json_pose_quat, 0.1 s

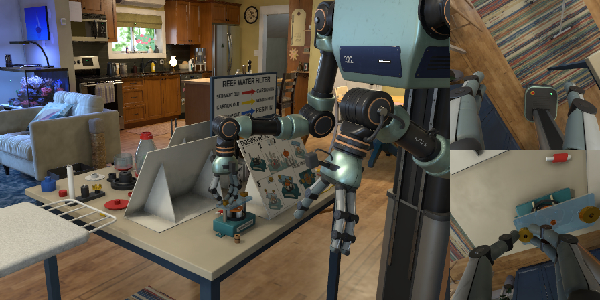R 378 -297 917, 0 1 -100, -96 -30 -1, 15, tips 0 -17 145, 12 14 146, -12 15 147. L 368 243 1062, 34 0 -94, 0 -100 0, 126, tips 0 75 145, 12 -74 147, -12 -74 147. Base. Camera 748 845 1386, -30 -92 -25, -95 31 1
{"right": {"position": [0.378, -0.297, 0.917], "rotation": [0.004, -0.805, 0.593, 0.000], "gripper": 0.015, "thumb": [0.000, -0.017, 0.145], "index": [0.012, 0.014, 0.146], "middle": [-0.012, 0.015, 0.147]}, "left": {"position": [0.368, 0.243, 1.062], "rotation": [0.001, 0.985, 0.001, 0.175], "gripper": 0.126, "thumb": [0.000, 0.075, 0.145], "index": [0.012, -0.074, 0.147], "middle": [-0.012, -0.074, 0.147]}, "base": [0.000, 0.000, 0.000]}

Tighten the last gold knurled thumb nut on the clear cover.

{"right": {"position": [0.377, -0.297, 0.917], "rotation": [0.000, -0.787, 0.617, 0.000], "gripper": 0.000, "thumb": [0.000, -0.002, 0.139], "index": [0.012, 0.004, 0.142], "middle": [-0.012, 0.003, 0.142]}}
